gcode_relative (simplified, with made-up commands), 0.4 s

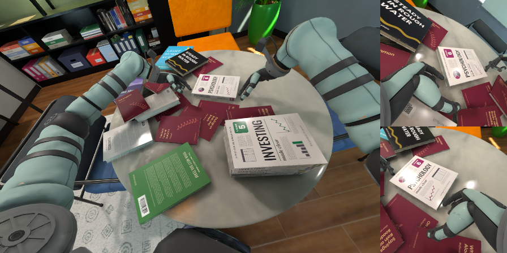R 660 35 791, -53 48 -70, 83 15 -53, 41, tips 13 2 104, 13 76 106, 5 37 63. L 652 248 789, -34 -85 -40, -84 9 53, 41, tips 13 -3 104, 12 -76 105, 5 -37 62. Base. Head 23 34. Camera 286 27 1136, 48 32 -82, 35 -92 -16

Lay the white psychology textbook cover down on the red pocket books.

T1 G91 G1 X-0.4 Y3.4 Z-8.9 A0.0 B0.0 C0.0 S41.5
T2 G91 G1 X0.2 Y-3.9 Z-9.6 A0.0 B0.0 C0.0 S41.3
